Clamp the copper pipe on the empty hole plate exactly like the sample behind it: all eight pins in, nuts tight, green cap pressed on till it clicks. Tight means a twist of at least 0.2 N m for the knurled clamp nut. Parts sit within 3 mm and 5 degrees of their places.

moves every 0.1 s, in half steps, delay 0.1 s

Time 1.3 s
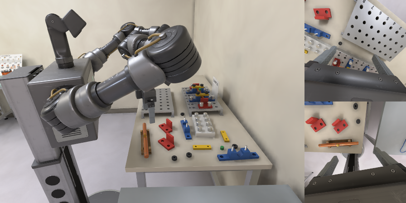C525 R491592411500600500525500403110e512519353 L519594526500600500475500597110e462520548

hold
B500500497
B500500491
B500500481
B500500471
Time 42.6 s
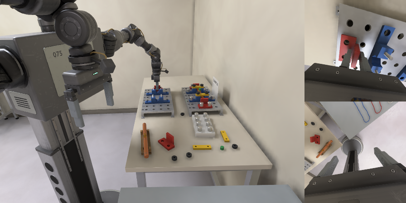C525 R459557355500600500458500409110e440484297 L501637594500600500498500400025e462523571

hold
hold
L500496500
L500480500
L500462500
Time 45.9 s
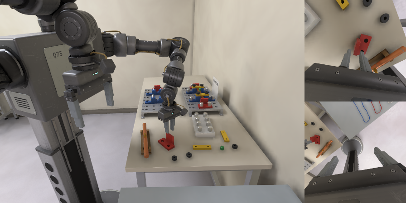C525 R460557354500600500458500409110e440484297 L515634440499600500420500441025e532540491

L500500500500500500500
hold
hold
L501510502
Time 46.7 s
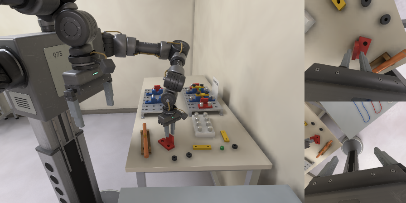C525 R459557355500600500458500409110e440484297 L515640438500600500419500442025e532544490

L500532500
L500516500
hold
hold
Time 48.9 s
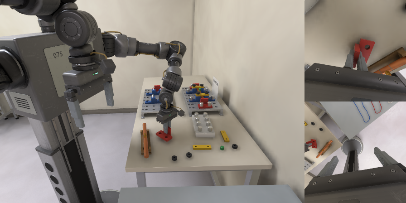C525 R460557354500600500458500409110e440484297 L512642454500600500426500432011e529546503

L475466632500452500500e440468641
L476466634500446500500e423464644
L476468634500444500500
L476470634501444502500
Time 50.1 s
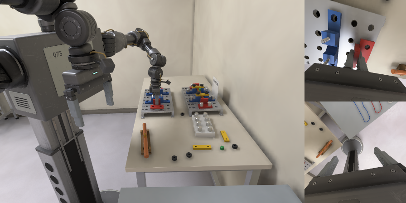C525 R459556355500600500458500409110e440484297 L500635523500600500498500400011e476530567

L500500500
hold
hold
L501504497
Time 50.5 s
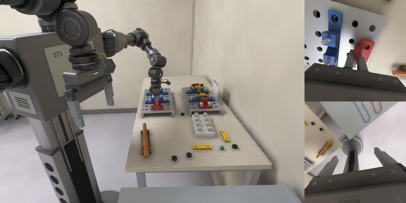C525 R459557355500600500458500409110e440484297 L500635523500600500498500400011e475530567

L503510498
L502508499
hold
hold
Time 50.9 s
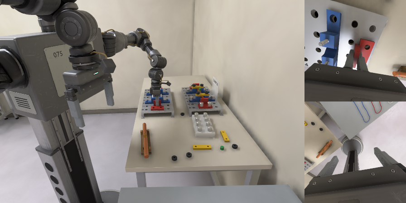C525 R460557355500600500458500409110e440484297 L500637523500600500498500400012e477530566

L500500500500500500515
L500500500500500500508
hold
hold
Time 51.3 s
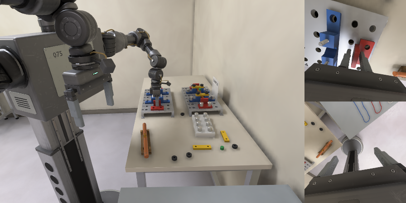C525 R459557355500600500458500409110e440484297 L500637523500600500498500400026e477530566

hold
hold
L500496500
L500482500
L500464500
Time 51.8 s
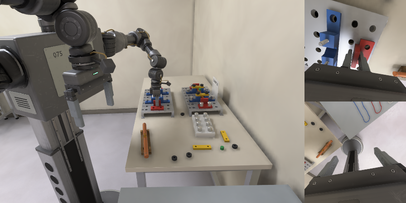C525 R459557355500600500458500409110e440484297 L500637523500600500498500400019e476530566

L499448498
L504442495500498500514
L526452485
L553470472501498502500
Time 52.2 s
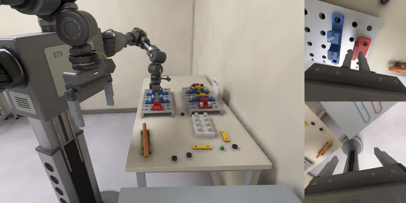C525 R459557355500600500458500409110e440484297 L500627522501600500498500400019e472529568

L587494454501496502500
L613510439501494502500
L625522432500494500500e620514428
L624526430500492500500e612510419
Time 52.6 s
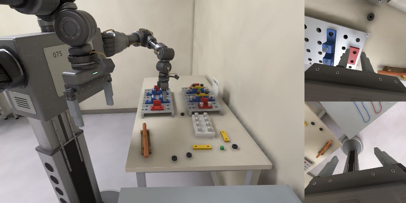C525 R459556355500600500458500409110e440484297 L516624514500600500501500400033e487531561

L623528433502492499500e603510413
L622530434502492499500e594518407
L617530437501494497500e583520404
L607530441499494498500e571518408
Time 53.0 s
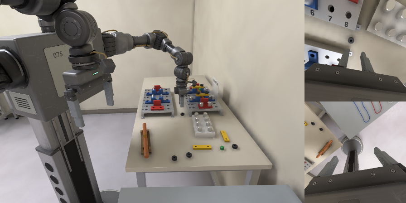C525 R459557355500600500458500409110e440484297 L541630500499600500507500400033e509533543

L583524455
L555514471
L526504488
L508502497
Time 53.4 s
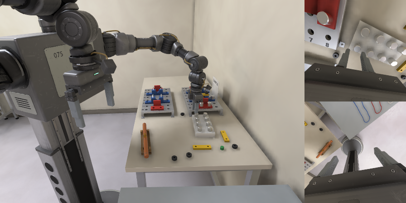C525 R460557354500600500458500409110e440484297 L559635490499600500509500400033e520536527

hold
hold
hold
L500514500
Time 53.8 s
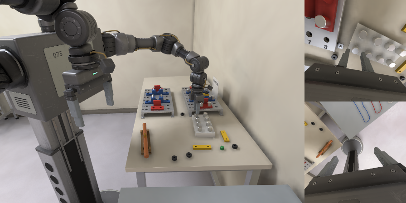C525 R459556355500600500458500409110e440484297 L560635490500600500509500400033e521537526

L500528500
L498538501
L500536500
L500524500
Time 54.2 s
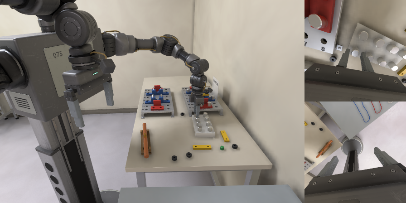C525 R459557354500600500458500409110e440484297 L560640490500600500509500400033e521539525

hold
hold
L498498501500500500466
hold
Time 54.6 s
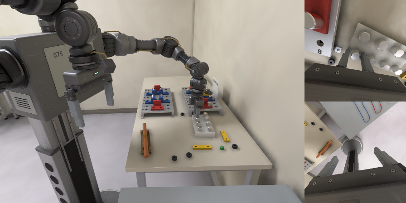C525 R460557355500600500458500409110e440484297 L560643490500600500509500400033e521541524

hold
hold
hold
hold
L500482500
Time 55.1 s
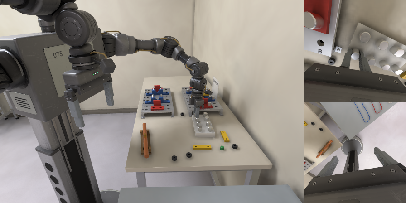C525 R460557355500600500458500409110e440484297 L560643490500600500509500400023e521541524

L500462500
L499446506
L497444517500498500500
L492452549500496500500
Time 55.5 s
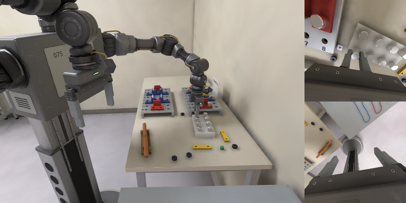C525 R460557355500600500458500409110e440484297 L560638490500600500509500400023e521538526

L486464584500494500500
L477472618500492500500
L472474631500488500500
L463476637500486500500
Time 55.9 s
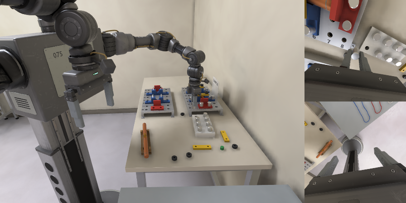C525 R460557354500600500458500409110e440484297 L557629505500600500513500401023e513533538

L460476635500484500500
L456476632500482500500
L453476629501480502500
L445478630501478502500
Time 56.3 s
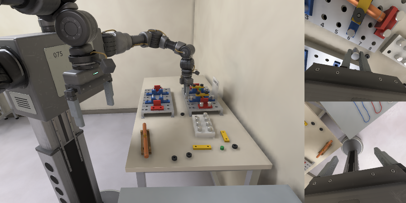C525 R460557355500600500458500409110e440484297 L550624533500600499524499403023e498531554

L441480628500478500500
L436482624502478499500
L432484622502478499500
L426488621500478500500e430502532
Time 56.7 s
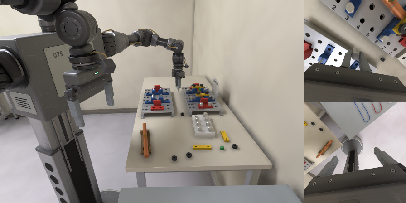C525 R460557355500600500458500409110e440484297 L538620560500600500539500408023e481529564

L424492617500480500500e431498526
Re501500502 L417502615501484502500e439486521
L414510612503486501500
L420526601502488499500
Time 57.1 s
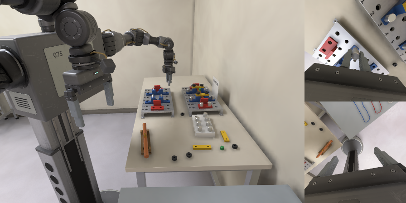C525 R460557355500600500458500409110e440484297 L522619584500600499551500414023e468528570

L429540585502490499500
L453546553500494500500
L476542525
L493526507
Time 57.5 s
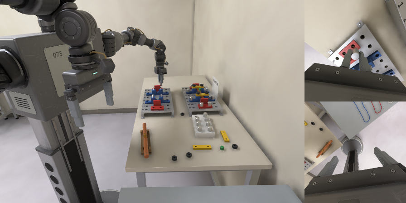C525 R459556355500600500458500409110e440484297 L509625600500600500557500418023e463527571

L498510501
hold
hold
hold
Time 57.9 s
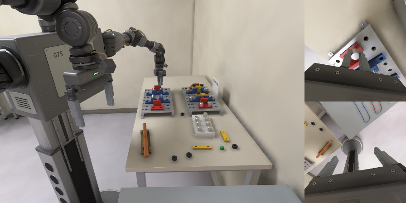C525 R460557355500600500458500409110e440484297 L507630602500600500557500418023e464528571

L500500500
L502506499
L501510497
L498510497
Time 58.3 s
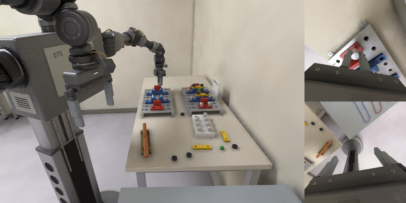C525 R460557355500600500458500409110e440484297 L507630602500600500557500418023e464529571

L499510498
L499510498
L500512500
L500510500
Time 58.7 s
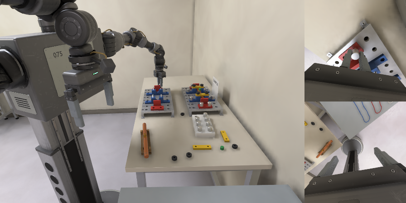C525 R459557355500600500458500409110e440484297 L507633602500600500557500418023e465529570

L500510500
L500510500
L498510501
L499510498
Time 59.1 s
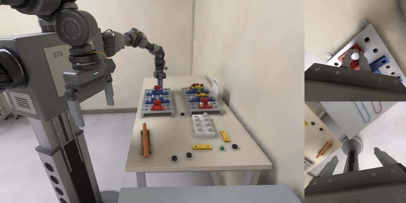C525 R460557355500600500458500409110e440484297 L507635602500600500557500418023e466530570

L499506498
L500502500
L500498500500500500500
hold
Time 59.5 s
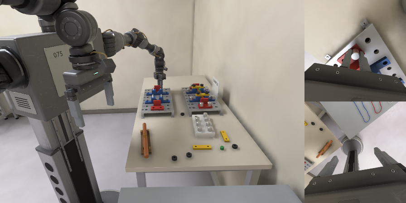C525 R460557355500600500458500409110e440484297 L507637602500600500557500418023e467530570

hold
L499500498500500500515
L500500500500500500509
hold
hold
